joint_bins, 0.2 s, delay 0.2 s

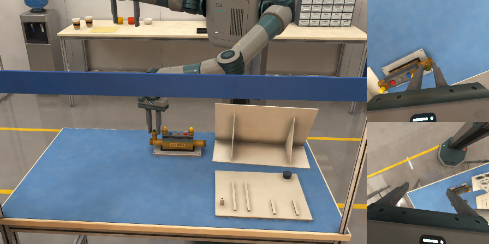R joints 112 80 -80 127 -67 113 -128, 384 -436 518, 0 0 -100, 0 100 0, 128. L joints 69 -3 -96 68 -108 78 86, 589 -125 97, -1 -1 -100, 21 -98 0, 31. Torso joints 928. Base. Camera 1743 804 889, -74 -49 -45, -55 83 0

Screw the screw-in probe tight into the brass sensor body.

128 128 128 128 128 128 128 255 128 129 127 131 127 127 131 27 128 128 128 128
